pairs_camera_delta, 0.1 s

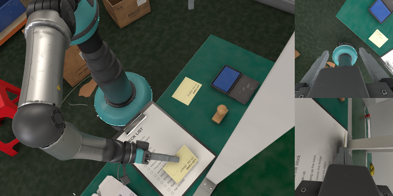R 89 198 722, 95 19 26, 27 -3 -96, 0. L 136 -340 740, 16 43 89, 11 89 -45, 80. Camera 787, -16 -43 -89

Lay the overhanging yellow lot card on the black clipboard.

R: position x=+1 y=+0 z=+0 rotation rx=+0.0 ry=+0.0 rz=+0.0 grip=+18
